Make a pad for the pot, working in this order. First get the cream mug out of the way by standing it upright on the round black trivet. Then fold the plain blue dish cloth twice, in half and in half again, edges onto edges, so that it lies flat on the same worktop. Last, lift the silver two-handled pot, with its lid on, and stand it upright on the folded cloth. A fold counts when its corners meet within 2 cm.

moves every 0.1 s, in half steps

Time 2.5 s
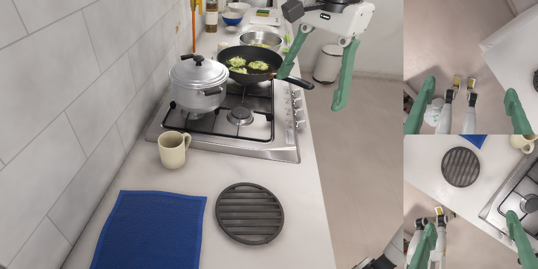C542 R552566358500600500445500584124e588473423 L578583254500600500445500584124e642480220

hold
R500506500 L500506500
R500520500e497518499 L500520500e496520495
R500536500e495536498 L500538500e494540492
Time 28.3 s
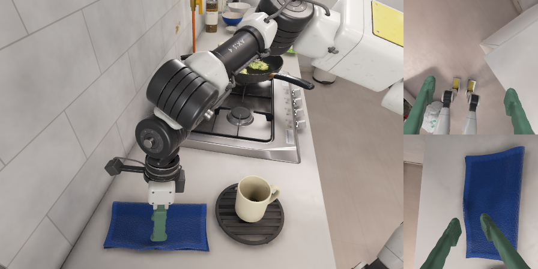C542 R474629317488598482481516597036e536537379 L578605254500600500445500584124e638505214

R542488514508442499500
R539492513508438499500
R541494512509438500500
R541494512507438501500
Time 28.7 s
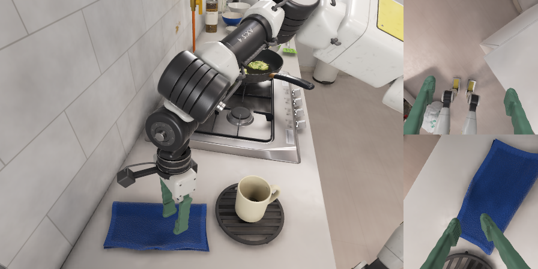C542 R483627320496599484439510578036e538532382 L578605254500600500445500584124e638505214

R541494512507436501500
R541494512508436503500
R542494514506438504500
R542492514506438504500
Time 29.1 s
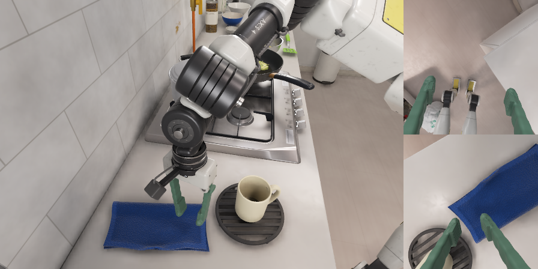C542 R491626322499599488411505546036e540526384 L578605254500600500445500584124e638505214

R542494514507440506500e512480517
R538494511504446505500e509486516
R526496510503458503500
R516498506503474501500
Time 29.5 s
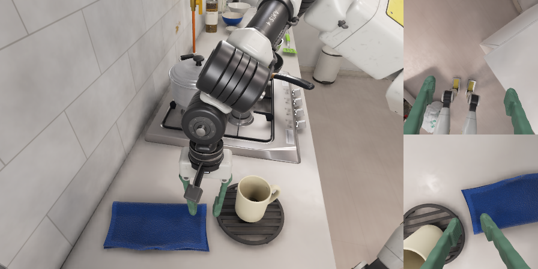C542 R500625325500600492400500505036e542522387 L578605254500600500445500584124e638505214

R508500503500488500500
R503500501500496500500
hold
hold
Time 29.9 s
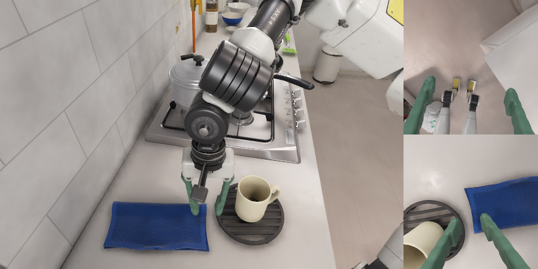C542 R500625325500600492400500501036e543522388 L578605254500600500445500584124e638505214

R498514496500502504490
R496532495501502508500
R493552494500500511500
R492566493499500513500
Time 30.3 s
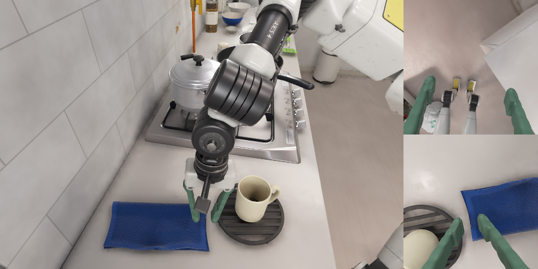C542 R499632324495600492400495502026e541525387 L578605254500600500445500584124e638505214

R495564494499500513500
R498552495500500509500
R499534498
R500518500
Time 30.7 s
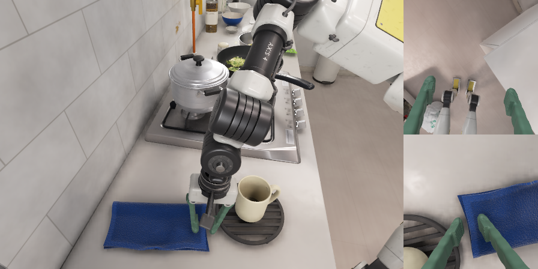C542 R499644323488599492401488502026e539530386 L578605254500600500445500584124e638505214

R501508502
hold
hold
R500502500
R500504500
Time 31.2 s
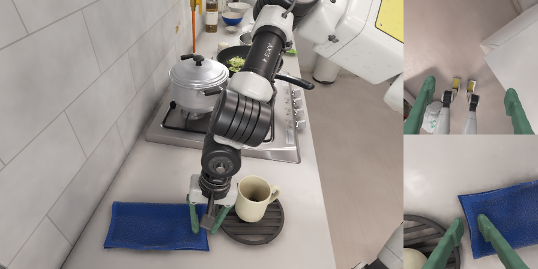C542 R499644323488599492401488502026e539530386 L578605254500600500445500584124e638505214

R500506500
R500508500
hold
hold
R500506500500500500474
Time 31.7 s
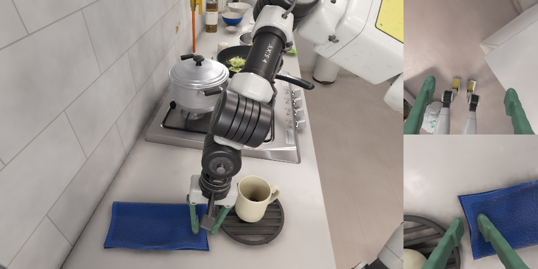C542 R499644323488599492401488502026e539530386 L578605254500600500445500584124e638505214

hold
hold
hold
R500506500
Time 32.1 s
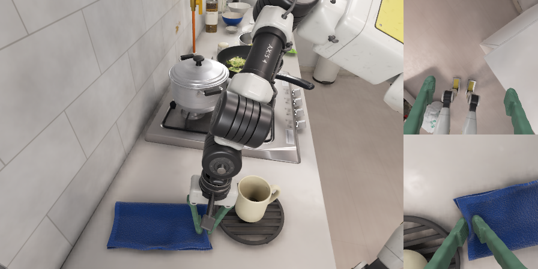C542 R499645323487599492401488502004e539531386 L578605254500600500445500584124e638505214

hold
hold
R501506502
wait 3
R498496501500500496500
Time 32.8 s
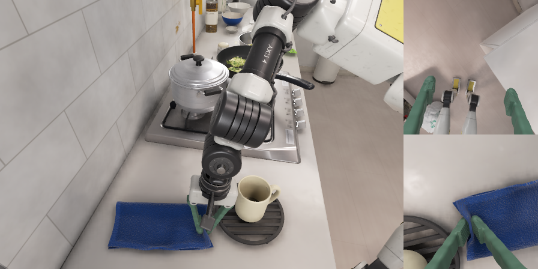C542 R499645323487599492401488502003e539531386 L578605254500600500445500584124e638505214

R496490500500500491500
R491476500501498488500
R485458500501498487500
R471442500
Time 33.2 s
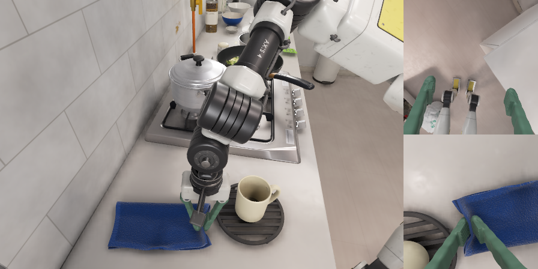C542 R497639324496600492400496501003e539528384 L578605254500600500445500584124e638505214

R461436500
R448440502501500506500
R435450501502500514500
R426466501502500519500
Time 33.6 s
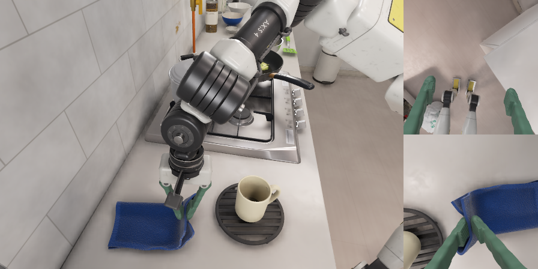C542 R487627324494599492400494501003e541523380 L578605254500600500445500584124e638505214

R419482501500500524500
R419500501499500527500
R424516501499500527500e488528503
R433530502501500526500e484540509
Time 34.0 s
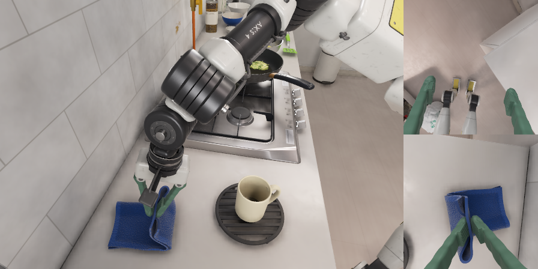C542 R468625324475596492403475500003e540525377 L578605254500600500445500584124e638505214

R443536504500500524500e486538513
R459530501500500520500
R476520500499500513500
R489510500
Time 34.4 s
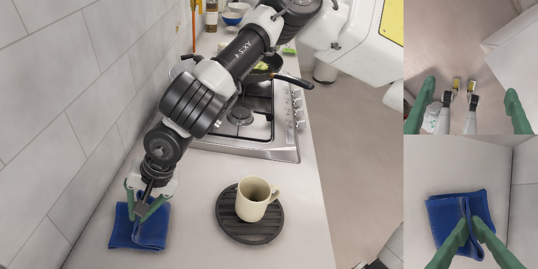C542 R458632324462592493408462500003e537532378 L578605254500600500445500584124e638505214

hold
hold
hold
R491502500
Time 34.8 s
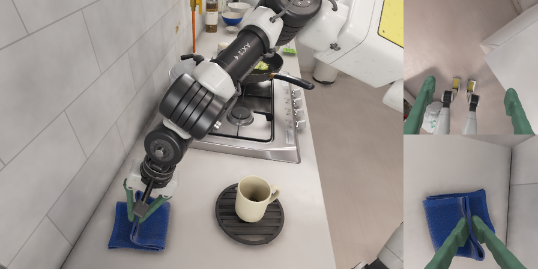C542 R458632324461592493408461500003e537532378 L578605254500600500445500584124e638505214

R480504500501500502500
R470510501499500503500
R463516501
R463518501
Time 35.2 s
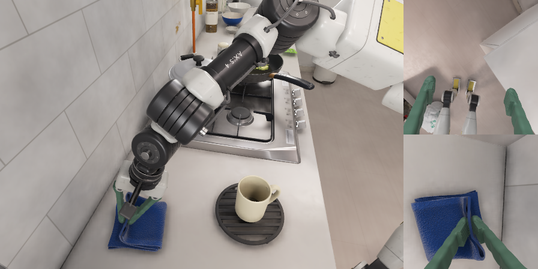C542 R451635325461592492408461501003e536535375 L578605254500600500445500584124e638505214

R471518500
R480516500
R489512500
hold
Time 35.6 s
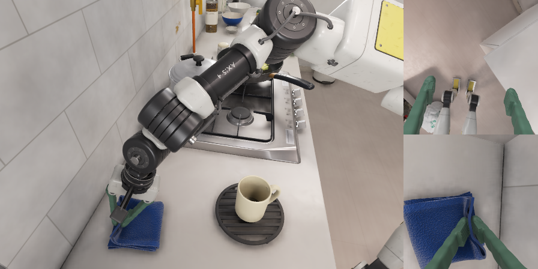C542 R447638325460591492408460501003e535539371 L578605254500600500445500584124e638505214

hold
hold
R499500498500500500519
hold
hold
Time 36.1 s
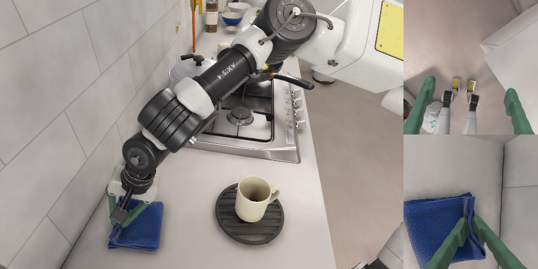C542 R447638324460591492408460501010e535539371 L578605254500600500445500584124e638505214

hold
hold
hold
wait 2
R503492501
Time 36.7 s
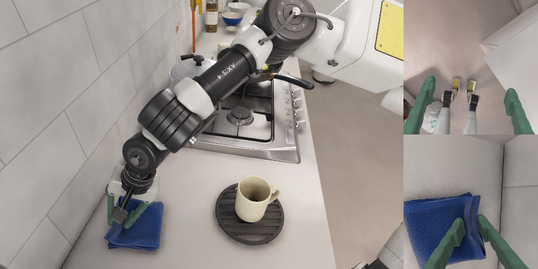C542 R447638325460591492408460501022e534539371 L578605254500600500445500584124e638505214

R504484500
R506476499
R509470500
R507474501
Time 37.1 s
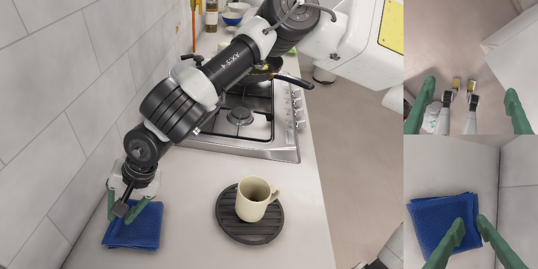C542 R448632325460591492408460501022e536535373 L578605254500600500445500584124e638505214

R504482500
R502490499
hold
R500500500
hold
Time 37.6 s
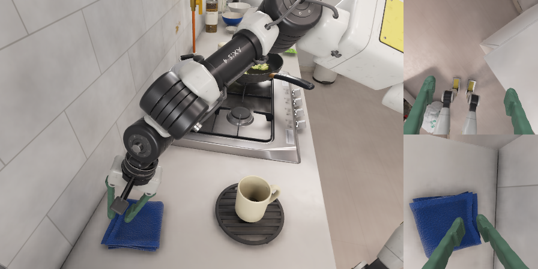C542 R449630325460591492408460501022e536534373 L578605254500600500445500584124e638505214

R502502499
R509504496502502499500
R522506490504502498500
R537508481506504495500e499506492
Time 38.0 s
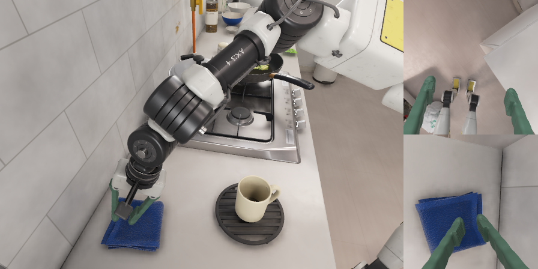C542 R451631324461592494408461501022e536533372 L578605254500600500445500584124e638505214

R550514475508504494500e497508484
R548522480508504494500e497506479
R537526485506502495500e496512486
R525526491e494518496
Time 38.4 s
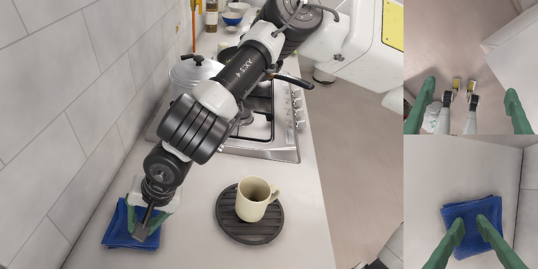C542 R461635319464593500407464501022e535535369 L578605254500600500445500584124e638505214

R516524497e494518501
R513518501e496512506
R512510501
R510502498500500500500
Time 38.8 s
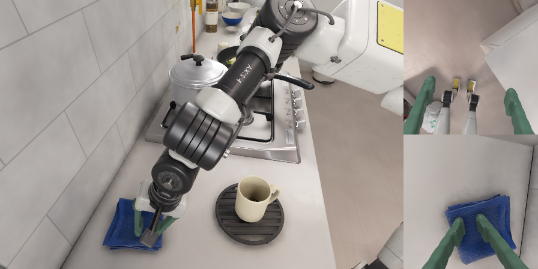C542 R464639319465593500407465501022e535538371 L578605254500600500445500584124e638505214

R506500499
hold
R500502500
hold
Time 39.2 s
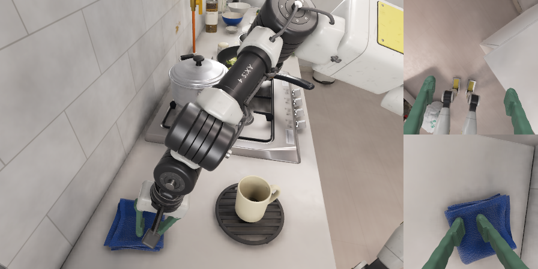C542 R465639319465594500406465501022e535538371 L578605254500600500445500584124e638505214

hold
R498492501500500500492
R492484501
R480478509
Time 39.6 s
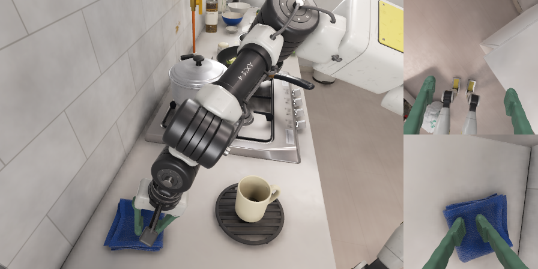C542 R464637319465594500406465501015e535537371 L578605254500600500445500584124e638505214

R470476520
R456480533
R447488544
R451502542
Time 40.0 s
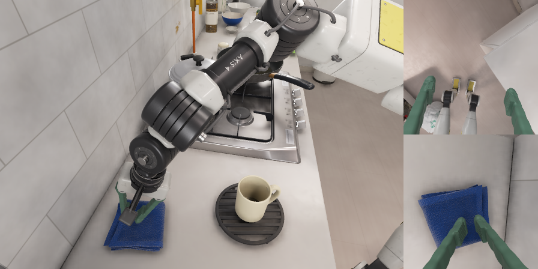C542 R454633327465594500406465501014e535537371 L578605254500600500445500584124e638505214

R460512533
R477524521500502500500
R492534510500504500500
R505532511499510498500
